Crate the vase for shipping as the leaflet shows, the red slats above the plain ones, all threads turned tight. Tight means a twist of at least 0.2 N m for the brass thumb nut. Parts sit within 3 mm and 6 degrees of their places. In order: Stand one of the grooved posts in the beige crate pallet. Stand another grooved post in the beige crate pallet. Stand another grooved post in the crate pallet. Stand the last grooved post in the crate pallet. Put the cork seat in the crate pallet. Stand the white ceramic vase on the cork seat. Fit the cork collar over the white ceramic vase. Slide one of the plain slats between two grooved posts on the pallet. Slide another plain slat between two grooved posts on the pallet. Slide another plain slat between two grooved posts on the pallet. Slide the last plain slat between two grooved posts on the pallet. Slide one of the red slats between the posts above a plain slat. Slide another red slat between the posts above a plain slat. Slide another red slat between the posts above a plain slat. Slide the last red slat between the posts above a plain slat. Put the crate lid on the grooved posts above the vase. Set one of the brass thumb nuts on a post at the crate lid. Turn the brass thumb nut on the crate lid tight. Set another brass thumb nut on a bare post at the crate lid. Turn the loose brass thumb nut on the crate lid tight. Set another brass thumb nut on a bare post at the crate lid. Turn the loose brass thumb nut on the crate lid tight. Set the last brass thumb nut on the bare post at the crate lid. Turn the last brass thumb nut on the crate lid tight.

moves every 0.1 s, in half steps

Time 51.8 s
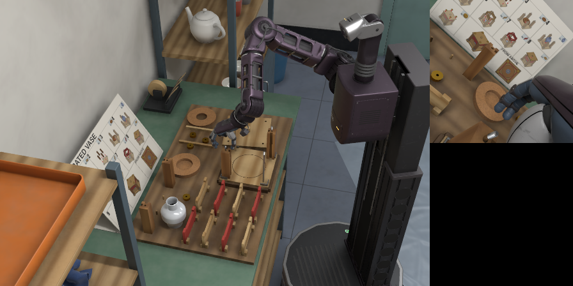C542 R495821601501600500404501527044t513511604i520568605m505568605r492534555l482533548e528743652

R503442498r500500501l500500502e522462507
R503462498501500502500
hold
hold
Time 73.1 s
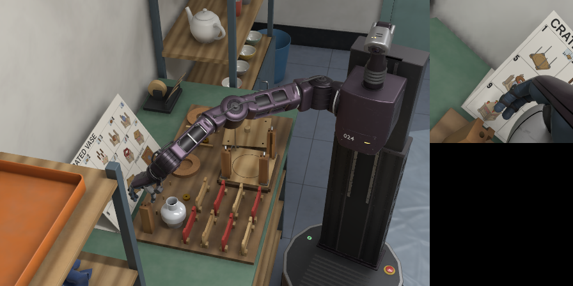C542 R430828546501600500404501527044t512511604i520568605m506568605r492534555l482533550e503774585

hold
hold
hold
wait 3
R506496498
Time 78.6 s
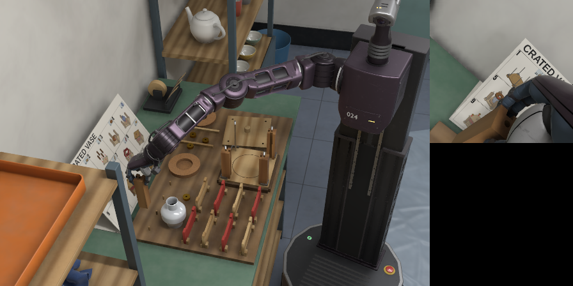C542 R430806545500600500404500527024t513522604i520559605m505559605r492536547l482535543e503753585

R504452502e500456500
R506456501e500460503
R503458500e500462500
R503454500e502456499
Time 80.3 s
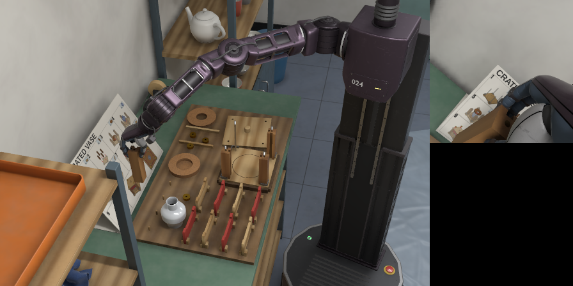C542 R430778545500600500404500527024t512522604i520559605m505559605r492536547l482535543e503722584

hold
B499500499
Rt502524491m500489496 B492498488
B481494471
B471491455
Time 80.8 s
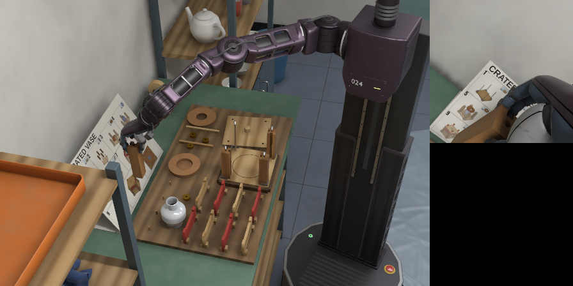C542 R428778554500600501405500531024t512522604i520559605m505560605r492536547l482535543e503722593

B466490447
Rt502523492i499488497 B468491449
B474493459
B485496476
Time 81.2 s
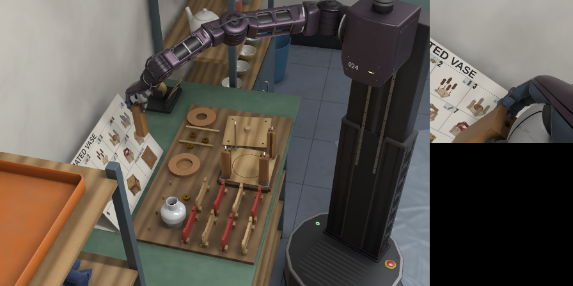C542 R427777601500600499411500545024t512522604i520559605m505560605r492536547l482535543e506722624

Rt502522492m500490497 B493497488
Ri499489497 B490494481
B479489464
B471485451
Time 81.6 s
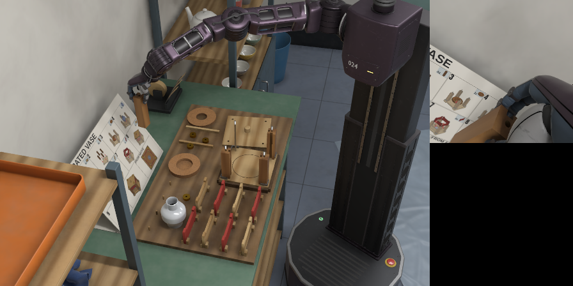C542 R426779616500600501414500551024t512522604i520559605m506560605r492536547l482535543e508722638

B468484447
B471485453
B480489466
B492496486
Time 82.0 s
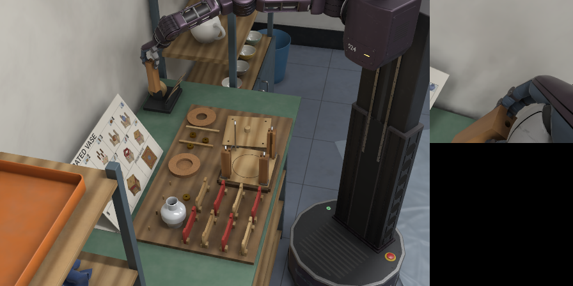C542 R433777662500600499422500563024t512522604i520559605m506560605r492536547l482535543e515722668

hold
hold
Rt504522492m499489496
hold
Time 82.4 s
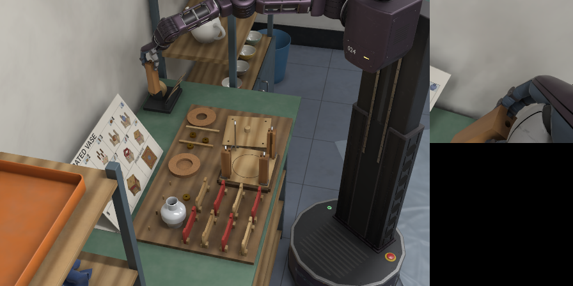C542 R432778659500600501422500563024t512522604i520559605m506560605r492536547l482535543e515722668

hold
hold
Rt503524491i498488496
hold
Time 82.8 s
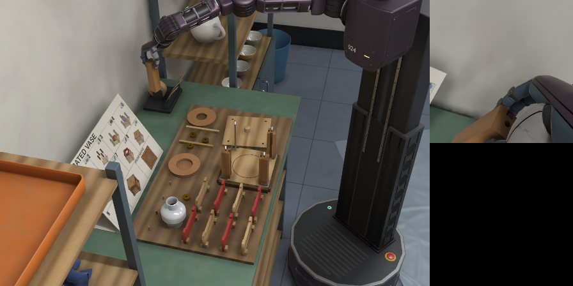C542 R432778661500600500422500563024t513522604i520559605m505560605r492536547l482535543e515722668

hold
Rt503527489i499486496m500487495
R510498500500494500500t503529488i499485496m500486495
R518500495500482500500
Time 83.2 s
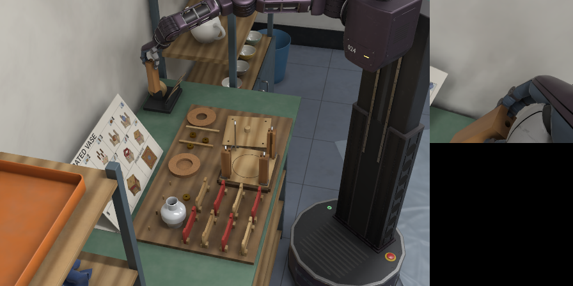C542 R433778660500600500421500562024t513523604i520559605m506560605r492536547l482535543e515722669

R530502491500464500500
R541502488498448501500t503528488e517484598
R553504485498434501500t503527489i498486496m499487495
R559504480498422501500t503526490m499488496
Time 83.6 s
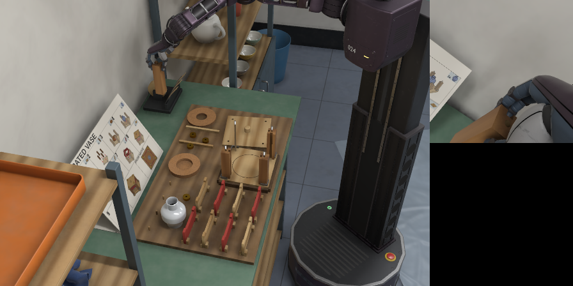C542 R440779658499600500405499532024t513523604i520559605m506560605r492536547l482535543e518718687

R564506477499414498500
R566508476499412498500t503525490i499487497
R566508476497412500500
R566508476497412500500t503524491
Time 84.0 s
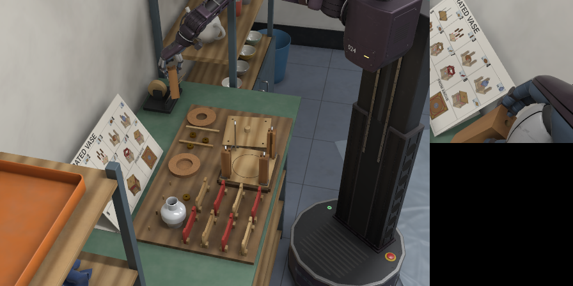C542 R453781653500600500404500471024t513523604i520560605m505560605r492536547l482535543e525720703

R566508478498412501500m500489496
R564508477500410500500t503523492i498488497
R564508477499412498500t503522492m499490497
R563510475499412498500t502521493i498489497e503510500
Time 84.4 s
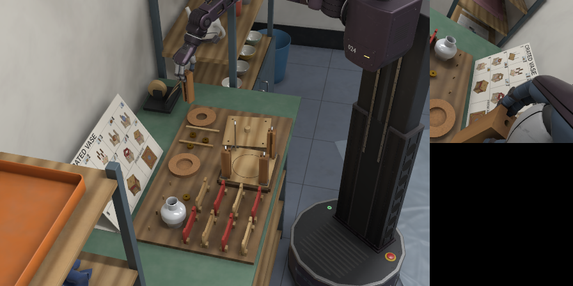C542 R465783649500600500439500421024t513523604i520560605m506560605r492536547l482535543e528723709

R564510477499412498500e494508492
R563508475499412498500t502522492i499488497e489506484
R565508474499410498500
R565508474499410498500t503524491i499487497m500489496
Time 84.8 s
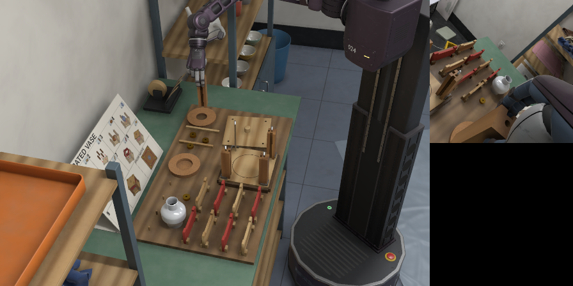C542 R480785644500600500505500400024t513523604i519560605m505560605r492536547l482535543e526725705

R565508474499412498500t503526490i499486497m500488496
R564508477500412497500i499486496e478506459
R566510476500410497500e476498451
R565510474500412497500t502524491e474496445
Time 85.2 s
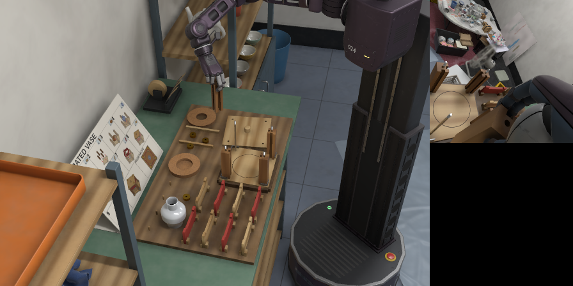C542 R491787639501600500557500418024t513523604i520559605m505560605r492536547l482535543e522725699

R562508476500416497500i499488497m500489496
R558508479500422497500e479494449
R549510483502436499500t502523492
R537508486502452499500
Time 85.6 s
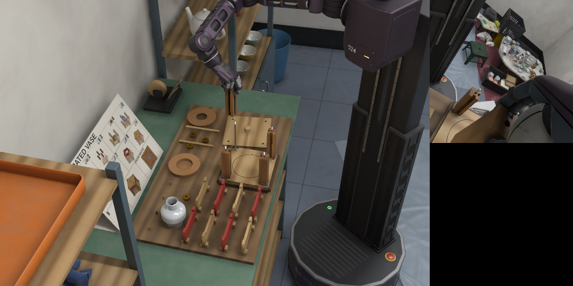C542 R502789635502600501591499459024t513523604i520559605m506560605r492536547l482535543e519724689

R524512493500468500500t502522492m499490497
R512518496500484500500i498489497
R506518498t503521492
hold
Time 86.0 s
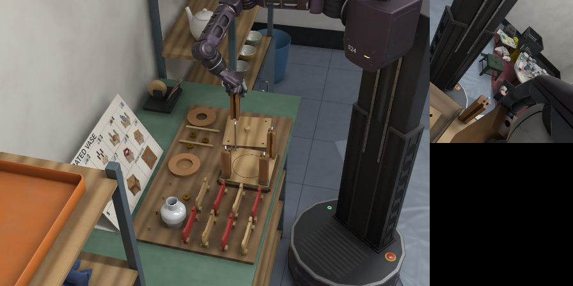C542 R505793634502600502596499474024t512523604i520559605m506560605r492536547l482535543e517724685

R503502498
Rt503523492i499488497m499489496
Rt503524491i499487497m499488496
R503498500
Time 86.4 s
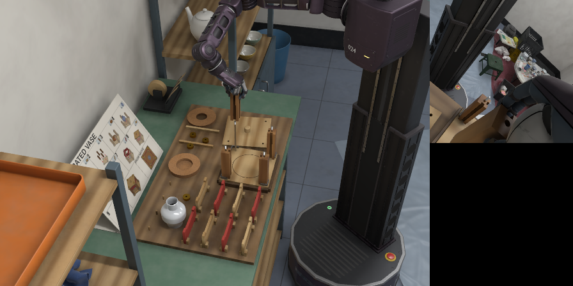C542 R505793634502600502596499474024t513523604i520560605m505560605r492536547l482535543e517725685

hold
R501498502
R502498503t502523492m500489497
hold
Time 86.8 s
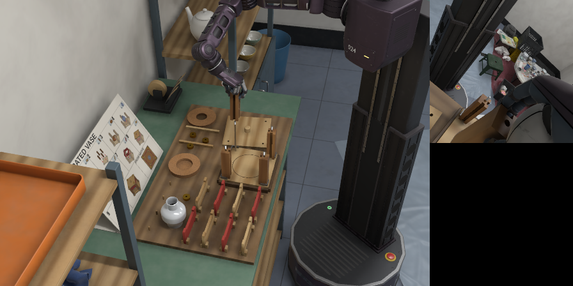C542 R505793635502600502596499473024t513523604i520560605m505560606r492536547l482535543e518725685

hold
Rt502521493i498489497m500490496
Rt502520493
R502500499t502519494m500491497
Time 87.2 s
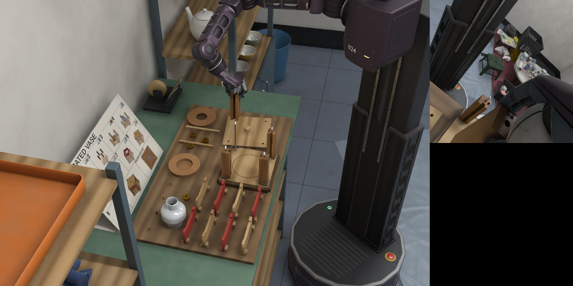C542 R505793635502600502596499473025t513522604i519560605m506560605r492536547l482535543e518725685

R499506496497502500500t502520493
R500512493493502497500t502522492i499488497m499490497e497494492
R501516494t502523492e498494490
R500514497497500500500t502524491m499489496
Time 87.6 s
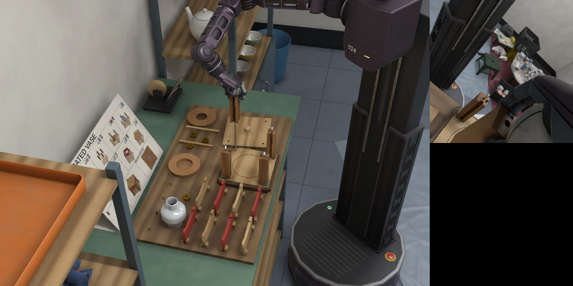C542 R505796634503600499596497473024t513522604i519559605m505560606r492536547l482535543e517724684

hold
R503502500
hold
hold
R504498499
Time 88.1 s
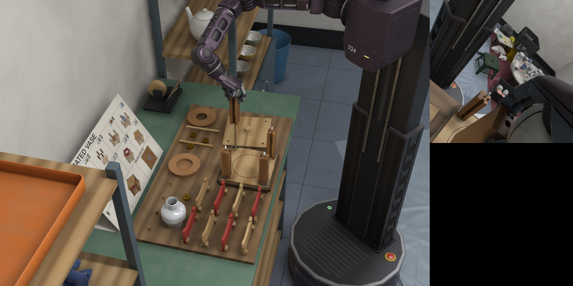C542 R505797634503600498596497473024t512523604i519560605m505560605r492536547l482535543e517725683

R502502503497500500500
R498508511493500497500
R498514514492500496500
R499518508493500497500
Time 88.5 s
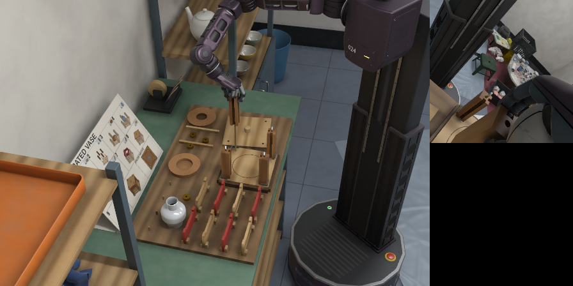C542 R504799636505600494596493473024t512523604i519560605m505560605r492536547l482535543e517726685

R501516502497500500500
R503508498
hold
hold
hold
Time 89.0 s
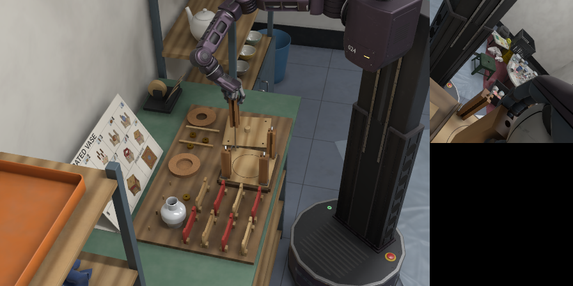C542 R504801636505600494596493473024t512523604i519559605m505560605r492536547l482535543e517728684

R505516494504500502500
R508536490508500504500
R508544487508500504500
R508544490505500504500
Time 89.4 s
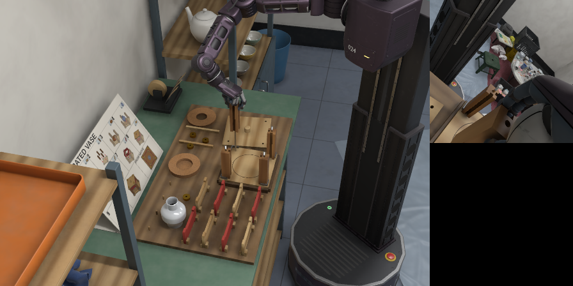C542 R505807634504600498596496473024t512523604i519559605m505560605r492536547l482535543e517731681

R504552495e498526477
R504562499e498536472
R504568499e501540470
R503568498
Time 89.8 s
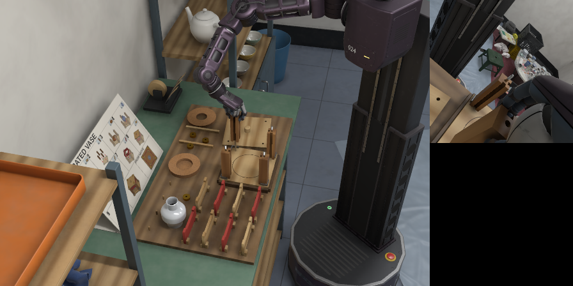C542 R505820634503600499596497473024t512523604i519559605m505560605r492536547l482535543e517737676

R503558498
R503544498
R504530499
R503524500
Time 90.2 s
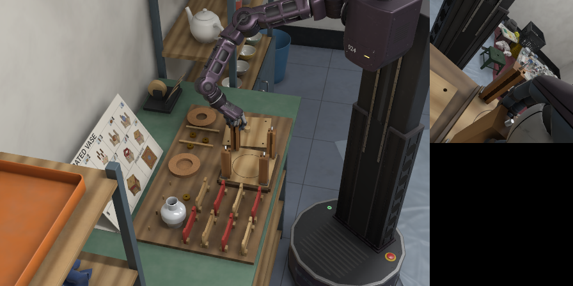C542 R505830634503600498596497473024t513523604i519559605m505560605r492536547l482535543e518745671

R501518502
R501512504
R501504502
hold
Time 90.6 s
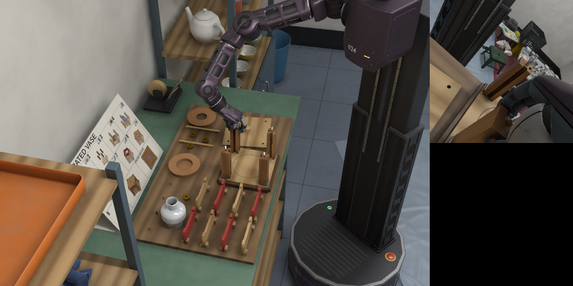C542 R505833634503600498596497473024t512523604i519560605m505560605r492536547l482535543e519747670

R503500500
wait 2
Rt501512497i500494499m500494499
Rt501500500i500499500m500499500
Rt500498500i500502500m500502500
Rt500496500i500504500m500504500
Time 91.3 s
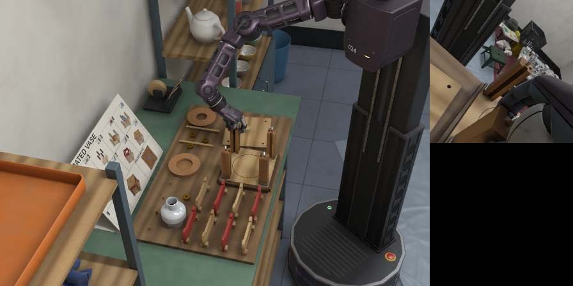C542 R505833634503600498596497473029t512520604i520561606m505562606r492536547l482535543e519747670

Rt500490500i500509500m500509500r500500501l500500501
Rm500507499r500500503l500499504
Ri500503499m500503499r500499503
Ri500499500r500498505
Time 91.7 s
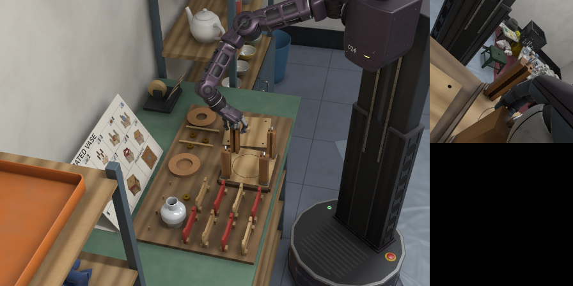C542 R505833634503600498596497473045t512511604i520568605m505568605r492535550l482534546e519747670

R503486498i500499500r500499503l501498503
R503466498r500500503l501499503
R502444499r500500502l500500503e490458524
R503428500502500503500l500500501e489442530
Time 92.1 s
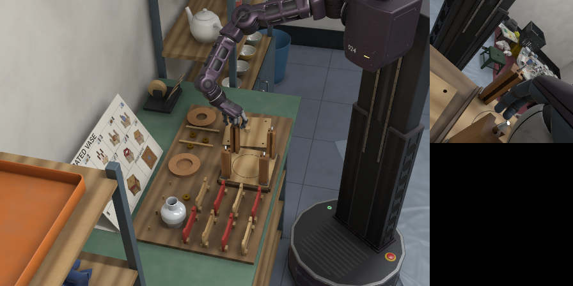C542 R504825634502600498596498473045t512511604i520568605m505568605r492534554l482533549e518743673

R503428500r500500501l500500501
R504442499502500503500r500499501
R503464498
R502484499
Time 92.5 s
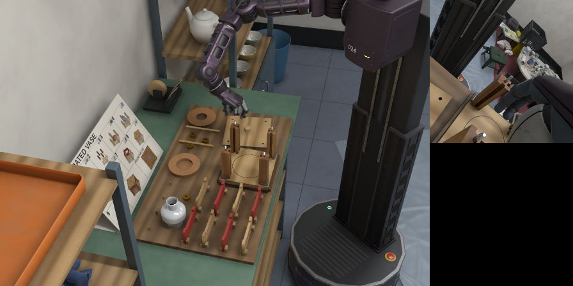C542 R505815634500600500596500473045t512511604i520568605m505568605r492534555l482533550e517734678

R502496499502500499500
hold
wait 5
R503498498
hold
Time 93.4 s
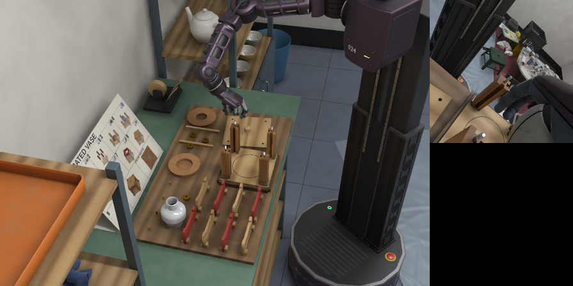C542 R505815634500600501596500473045t512511604i520568605m505568605r492533555l482533550e517734678

hold
hold
B503502500
B512509500
B524518500
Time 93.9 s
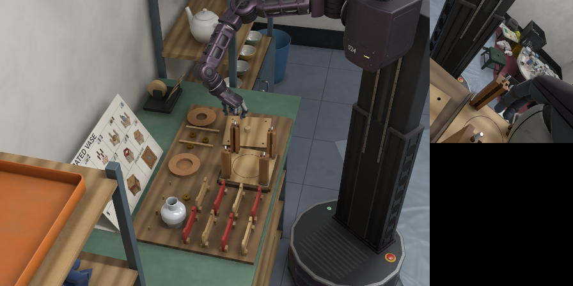C542 R504814633500600500596500473045t512511604i520568605m505568605r492533555l482533550e516734675

B535526500
B542531501
B544533501
B542532500
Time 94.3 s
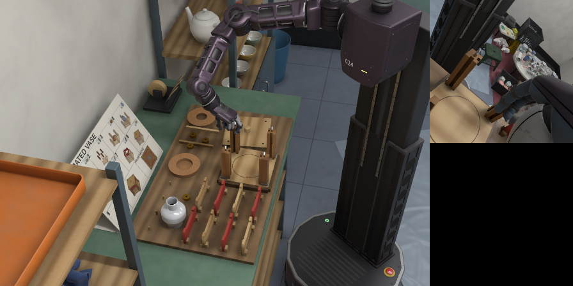C542 R498815610500600501596500473045t512511604i520568605m505568605r492533555l482533550e510734655

B536527500
R506498508 B526519500
B513509500
hold
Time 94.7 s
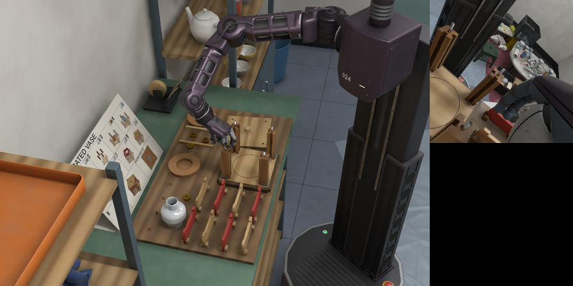C542 R493815596500600501596500473045t512511604i520568605m505568605r492533555l482533550e506733641

hold
hold
hold
hold
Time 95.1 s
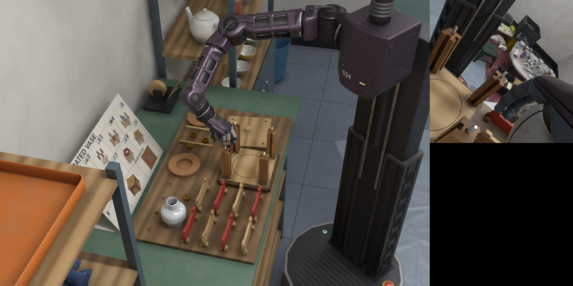C542 R494815598500600500596500473045t512511604i520568605m505568605r492533555l482533550e506734641

hold
hold
hold
hold
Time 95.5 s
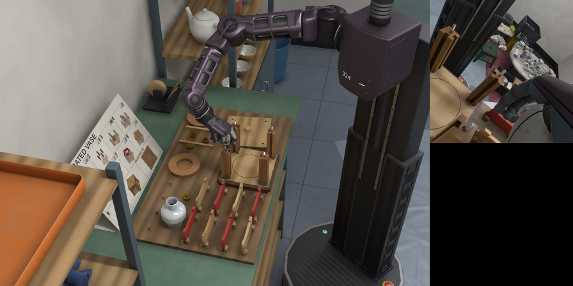C542 R494815597500600500596500473045t512511604i520568605m505568605r492533555l482533550e506734641

hold
R500500500502514506500
R496502505504530512500
R491504511508548519500
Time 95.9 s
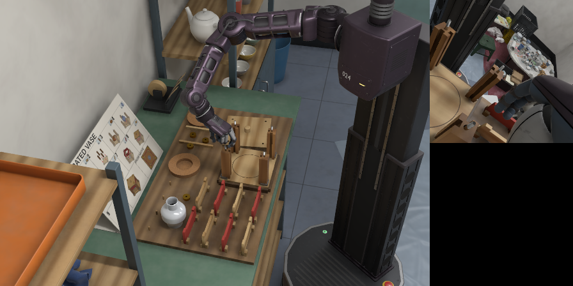C542 R493815597496600502593504463045t512511604i520568605m505568605r492533555l482533550e506733644

R488506514513564522500
R482508513517576525500
R479510512521584522500e512494541
R479512512521588517500e510504532
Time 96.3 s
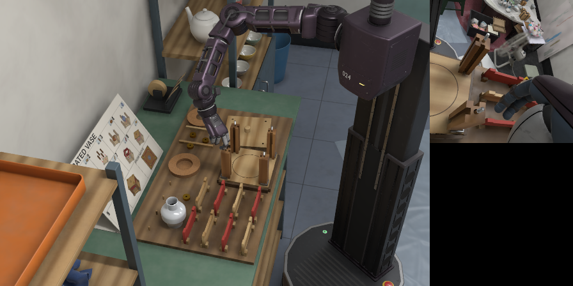C542 R488817601486597520561524424045t512511604i520568605m505568605r492533555l482533550e508730652

R478512513521588512500e508508521
R473510514519588509500e504506509
R473512514515590504500
R474514516510588500500
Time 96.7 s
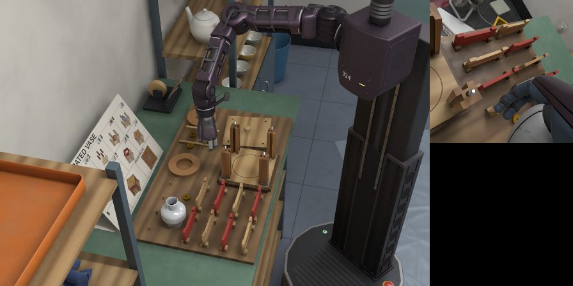C542 R483820605499592538504538408045t512511604i520568605m505568605r492533555l482533550e509731655

R474514518504588499500
R473514521498588501500
R474516523493590505500
R474516523491590509500
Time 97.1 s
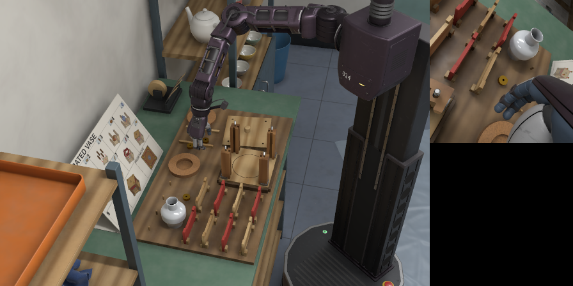C542 R478823609522592531448538424045t512511604i520568605m505568605r492533555l482533550e510732656

R476518522488588514500
R477520523487588519500
R481522521488588525500
R481526521492590530500
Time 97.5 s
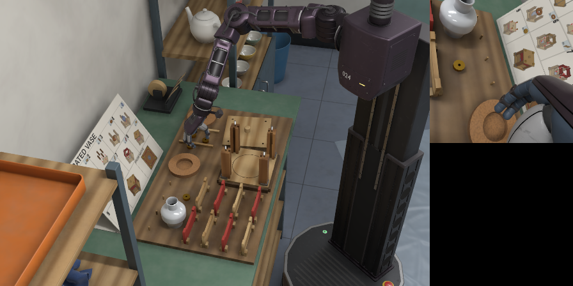C542 R473828613523597509409524467045t512511604i520568605m505568605r492533555l482533550e512735661

R481532518494588533500
R483544514499578533500
R488558511501564529500
R493576505503538518500
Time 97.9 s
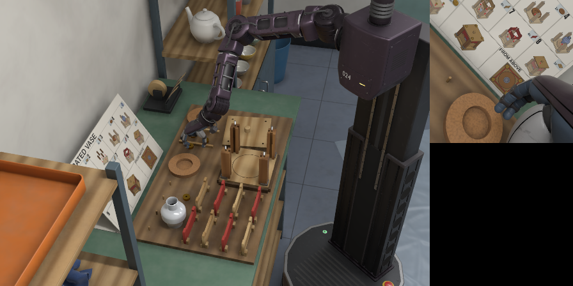C542 R468837616503600499402503521045t512511604i520568605m505568605r492533555l482533550e512746656

R498586501e504560446
R503572500e505546458
R504548499e505530472
R504522499
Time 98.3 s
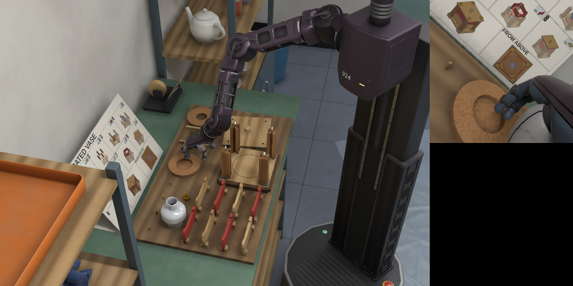C542 R468851617500600500404500527045t512511604i520568605m505568605r492533555l482533550e513755648

R503506500
hold
hold
hold
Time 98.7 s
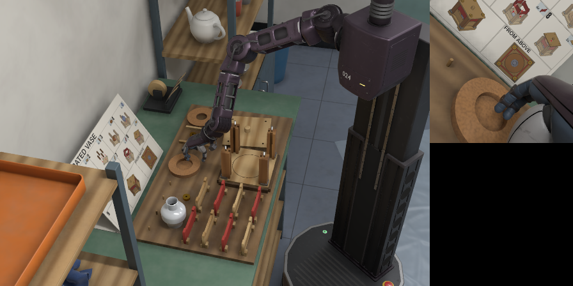C542 R468852617500600500404500527045t512511604i520568605m505568605r492533555l482533550e513756647

R500512497
R500528497
R500536497
R502534499
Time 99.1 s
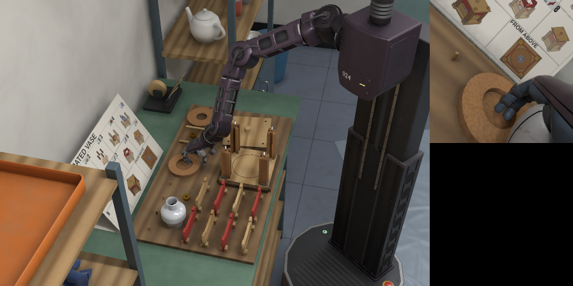C542 R467858617500600500404500527045t512511604i520568605m505568605r492533555l482533550e514760644

R503530500
R502524499
R502512499498502501500
hold
